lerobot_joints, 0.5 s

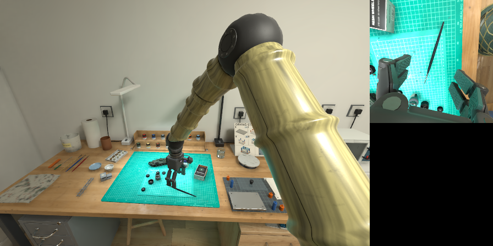R joints 139 -2 16 102 -14 -38 150, 734 -67 84, -1 -1 -100, -82 58 0, 91. Torso joints 520. Base. Camera 142 -15 646, 91 -15 -38, -16 -99 0
{"j1.pos": 138.6, "j2.pos": -2.2, "j3.pos": 15.7, "j4.pos": 102.4, "j5.pos": -14.5, "j6.pos": -38.3, "j7.pos": 150.1, "grip.pos": 82, "t1.pos": 519.8, "forward.pos": 0.0, "left.pos": 0.0, "turn_left.pos": 0.0}

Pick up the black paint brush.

{"j1.pos": 138.8, "j2.pos": -2.4, "j3.pos": 15.5, "j4.pos": 102.8, "j5.pos": -14.5, "j6.pos": -37.6, "j7.pos": 150.2, "grip.pos": 15, "t1.pos": 519.8, "forward.pos": 0.0, "left.pos": 0.0, "turn_left.pos": 0.0}
